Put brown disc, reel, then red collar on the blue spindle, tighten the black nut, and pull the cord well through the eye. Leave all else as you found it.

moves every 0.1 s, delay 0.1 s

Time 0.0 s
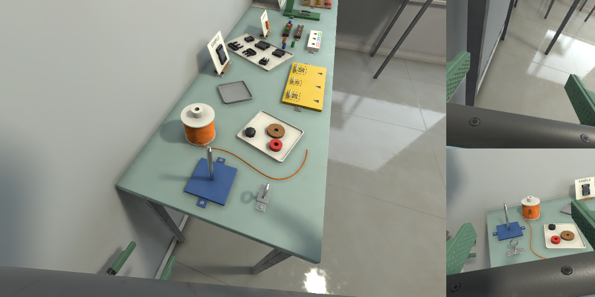C554 R569541273417507555554486583110e623579179 L451644271531530590595491471110e419590156 E504554

hold
R500498500 L500498500
R500493500e497502505 L500493501e502494499
R500485499e496500509 L500486501e504488499
R500480500e497494509 L500480501e502484498
R500475500e500489510 L500475500e497481498
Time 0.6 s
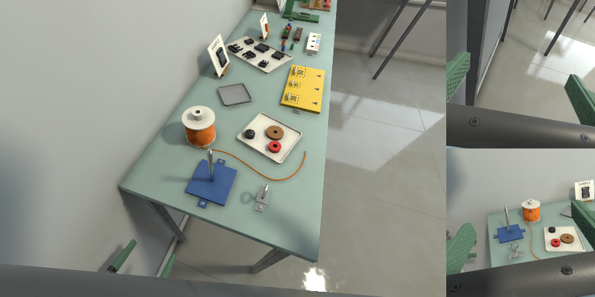C554 R569540274417507556554485583110e623583182 L451643273530530590595491471110e420592157 E504554

R500473500501500500500e500486510 L500473500501500500500e495480498
R500475500e500485508 L500475500e496481499
R500478500e500485506 L500478501e497482499
R500479500e499485505 L500479501e498483499
R500479500e499485505 L500479500e498482499
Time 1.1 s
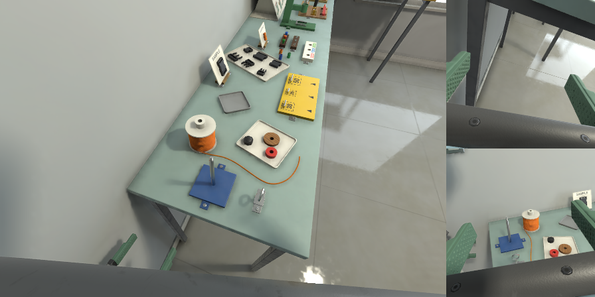C554 R569538277417506556554485583110e623587190 L451641276530529591595492471110e418593159 E504554

R500480500e498485504 L501480500e498482499
R500479500e498484504 L501479500e497482500
R500479500e498483504 L500479500e497481500
R501479500e498483504 L500479500e496481500
R501480500e497484504 L500480499e497481499
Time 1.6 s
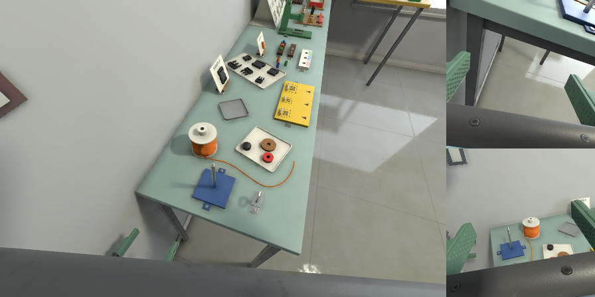C554 R569539281417506555554485583110e622589196 L452642280530529591595491471110e417594162 E504554

R500484500e495487503 L500484499499500500500e501482499
R500490501499500500500e492491502 L499490499e505486499
R500498501e494497502 L499497498499500500500e504493499
Re498501501 L500501498e501498499
hold
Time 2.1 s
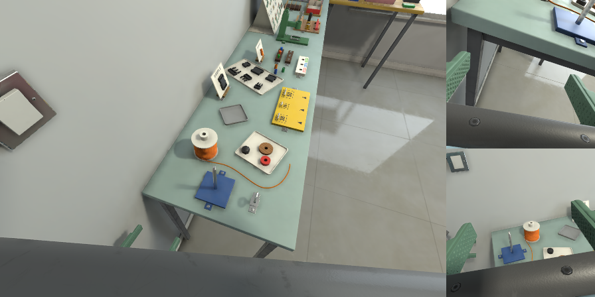C554 R569543285417507555554486583110e620594201 L452646283530530590595491471110e418597166 E504554

hold
hold
E497500
E482500
E455500
E421501
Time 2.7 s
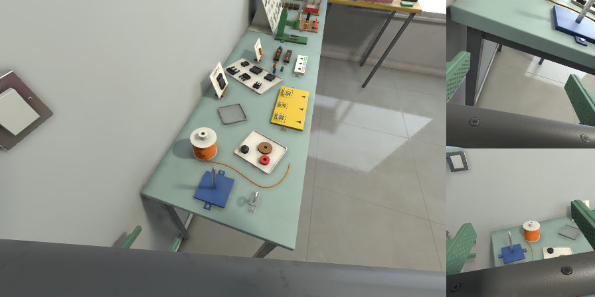C554 R568543286416507554553485584110e620594204 L451646282529530591596491472110e419597164 E503554

E389501
E366501
E353501
E354501
E365501
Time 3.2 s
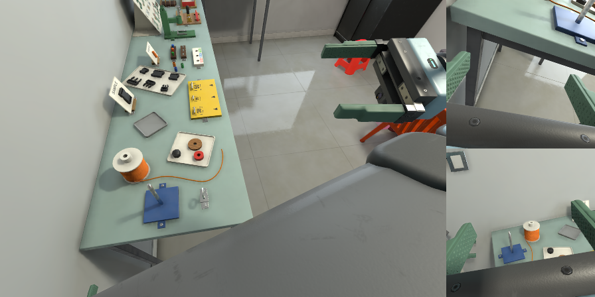C555 R528542316400507500499485599110e616594275 L431646250476530592595491528110e467597133 E471554

E388501
E421500
hold
hold
hold
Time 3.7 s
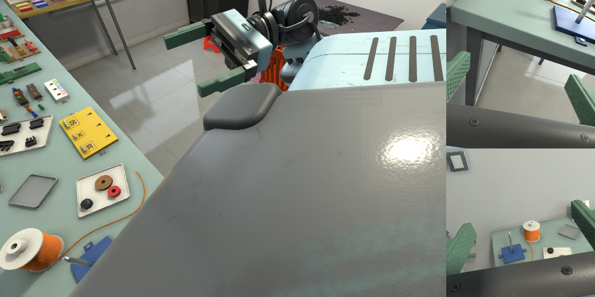C555 R478542320416507447447485583110e575594332 L432646212430530565566491575110e525597133 E438554

hold
hold
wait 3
B499497503
B497494508
B495490513
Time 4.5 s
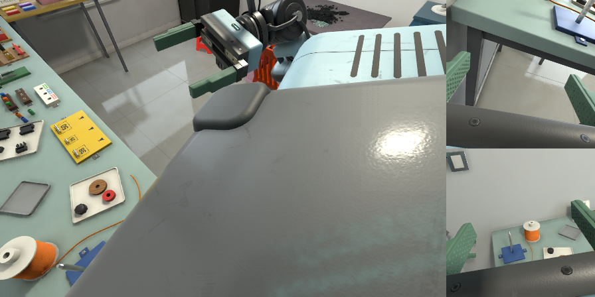C555 R476542320417507445445485582110e573594334 L432646211429530563564491576110e527597134 E437554

B493487517
B491483521
B490480526
B489477530
B487474533
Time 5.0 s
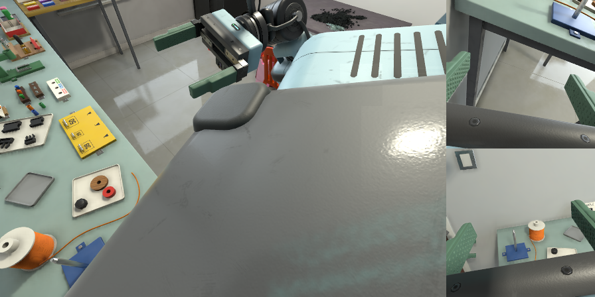C555 R476542320417507445445485582110e572594334 L432646211429530563564491576110e527597134 E437554

B486471536
B485469539
B484467542
B483464545
B483463547
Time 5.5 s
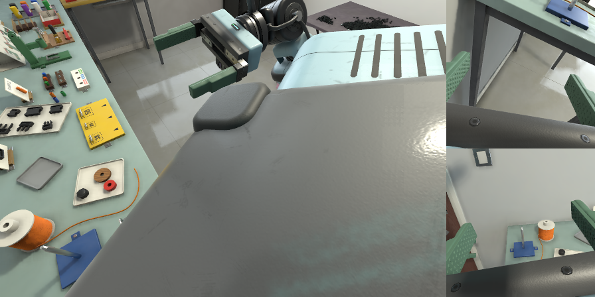C555 R476542320417507445445485582110e573594332 L432646211429530563564491576110e524597132 E437554

B482461549
B482461549
B482460550
B481460551
B481460551
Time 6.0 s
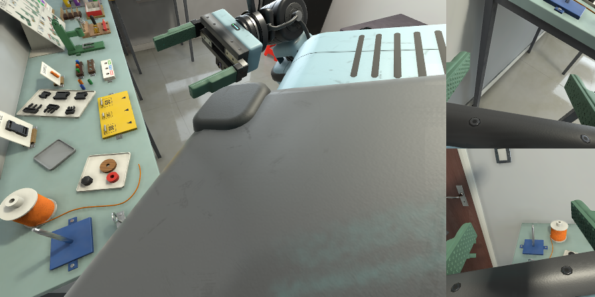C555 R476542320417507445445485582110e573594332 L432646211429530563564491576110e523597132 E437554

B481460551
B482461549
B483462548
L499500500 B483463546
B483465544
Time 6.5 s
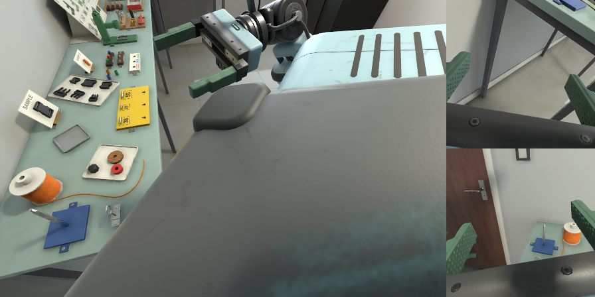C555 R476542320417507445445485582110e573594332 L432646211429530563564491576110e523597132 E437554

B484467542
B486470539
B487472536
B488475532
B489478528
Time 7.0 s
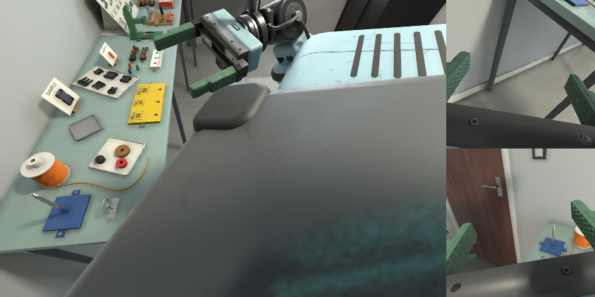C555 R476542320417507445445485582110e573594332 L432645211429530563564491576110e524597132 E437554

B490481524
B492484520
B494488516
B496492511
B497495507
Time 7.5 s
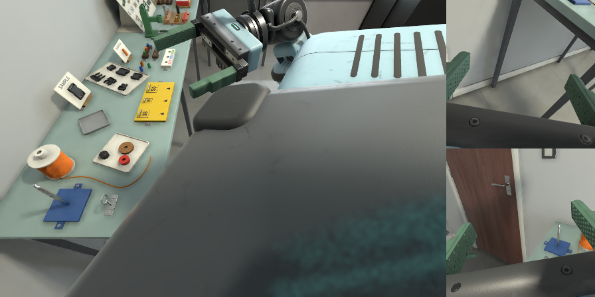C555 R476542320417506445445485582110e572594333 L432645210429530563564491576110e526597133 E437554

hold
B500498503
B499495506
B498491511
B498487516
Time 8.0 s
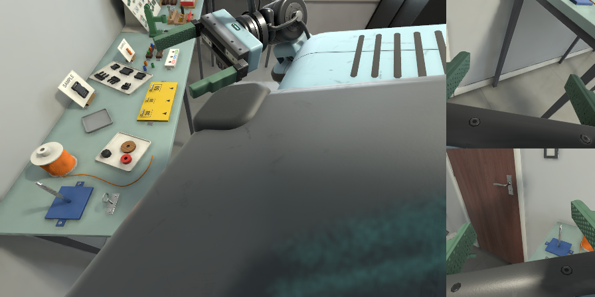C555 R476542320417507445445485582110e573594334 L432646211429530563564491576110e526597133 E437554

B498483520
B497480524
B496478528
B496476531
B496473534
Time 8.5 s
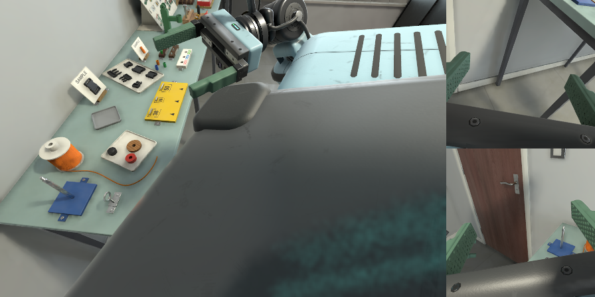C555 R476542320417507445445485582110e573594332 L432645211429530563564491576110e525597132 E437554

B496470537
B495467541
B495466543
B495464545
B495463546
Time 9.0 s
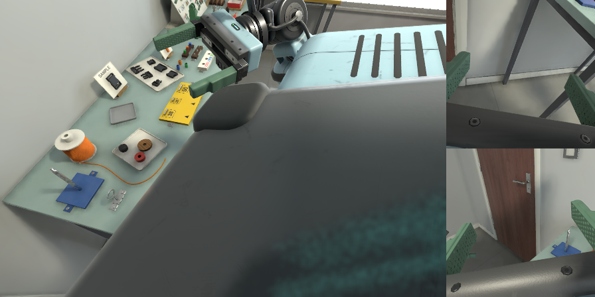C555 R476542320417507445445485582110e573594332 L432645211429530563564491576110e524597132 E437554

B495462548
B495461549
B494460550
B494460550
B494461549
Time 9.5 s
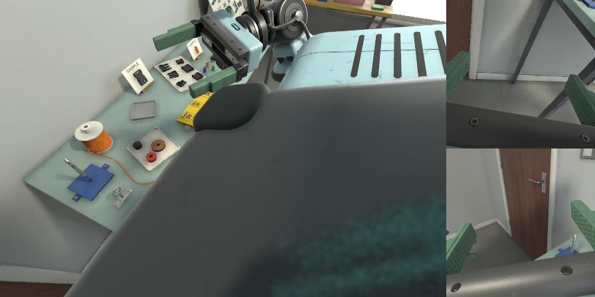C555 R476542320417507445445485582110e573594331 L432645211429530563564491576110e524597132 E437554

B495461549
B495461548
B495462547
B495464545
B495466542
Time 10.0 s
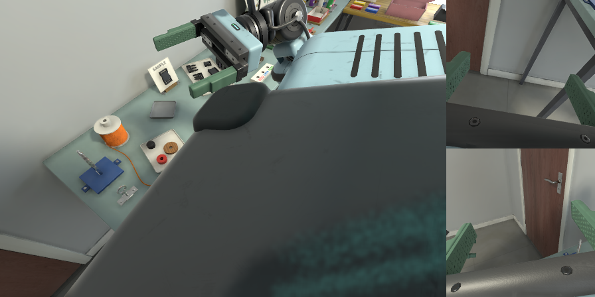C555 R476542320417507445445485582110e573594331 L432645210429530563564491576110e524597132 E437554

B495468540
B496470538
B496473535
B496475531
B496478527
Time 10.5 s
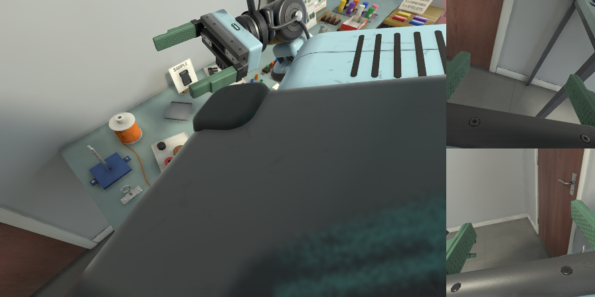C555 R476542320417507445445485582110e573594332 L432645210429530563564491576110e525597132 E437554

B497481524
B498484520
B498487516
B498491511
B499495507
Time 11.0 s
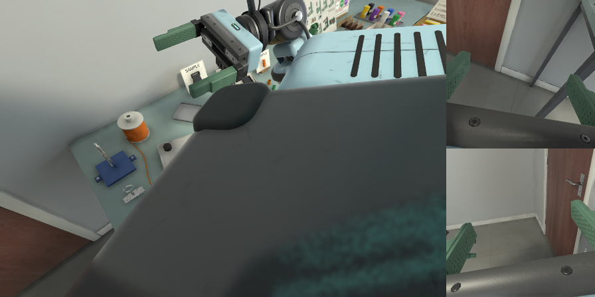C555 R476542320417507445445486582110e573594333 L432645210429530563564491576110e526597133 E437554

hold
hold
hold
hold
hold
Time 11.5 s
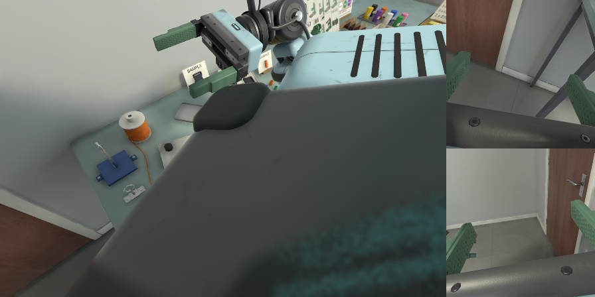C555 R476542320417507445445485582110e572594334 L432645211429530563564491576110e527597134 E437554

hold
hold
E508500
E531497
E564494
E597491
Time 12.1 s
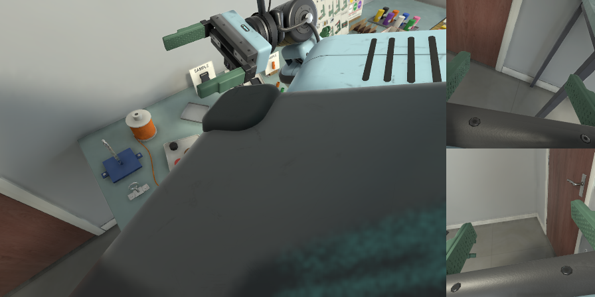C554 R482542321413507451450485586110e579594329 L431646215433530568569491572110e520597132 E441554

E618489
E622489
E607490
E576493
hold
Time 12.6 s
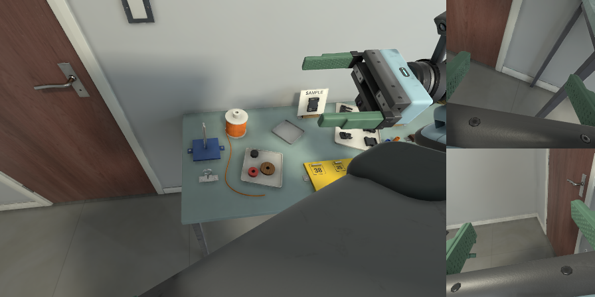C551 R533543313400507507506485599110e619595266 L432647253481530594597491522110e461598134 E474551

hold
hold
hold
hold
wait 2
R501507502499501499460
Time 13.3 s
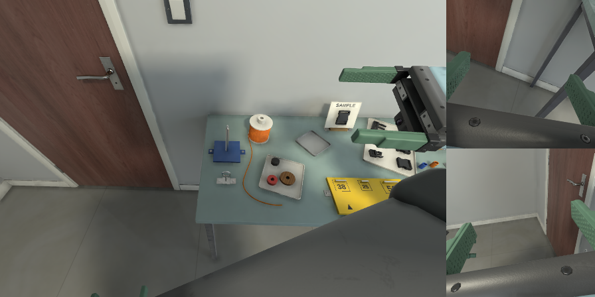C551 R541544309402507516515485598110e621596254 L435647259491530595599491513110e452598138 E480550

R502516505498503497460
R503529510497505495464
R504540514495506493500
R505549517494508492500
R505552518494508492500
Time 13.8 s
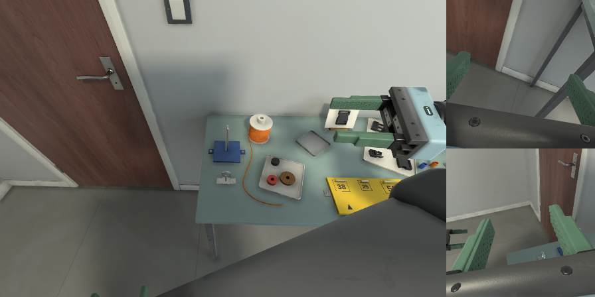C551 R542558314404516523521490597065e621597248 L435647259491530595599491513110e452598138 E480550

R506552517494508491500
R506552517494509491500
R506552518493509491500
R507552518493509491500
R507552517494508490500
